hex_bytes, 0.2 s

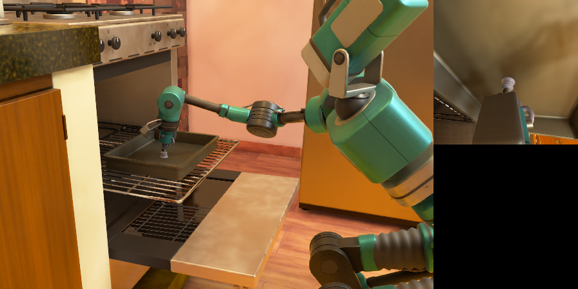R -161 463 1233, -17 98 9, 91 19 -38, 40. Camera 1006, 0 32 95, 100 -1 0

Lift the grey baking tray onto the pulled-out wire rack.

80080477D85A7F9805000
